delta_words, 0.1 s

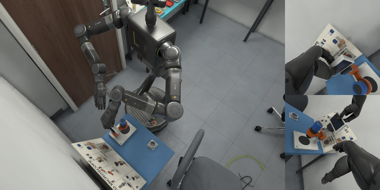R -288 1138 592, -11 94 -33, 17 -31 -94, 96, tips 15 -12 123, 21 106 124, 4 106 125, -13 107 122, -28 104 102. L -207 1048 400, 13 98 -15, 70 2 72, 9, tips 13 -33 124, 21 -57 125, 6 -57 125, -10 -43 56, -22 -42 51. Base. Camera 2126, -2 87 49, 100 2 0

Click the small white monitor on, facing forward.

R right 0 tipaway 0t500500500r500500500 L right 2 down 15 tipright 1 close 9t508456475i499522489m498522487r500500500l500500500 B500500500
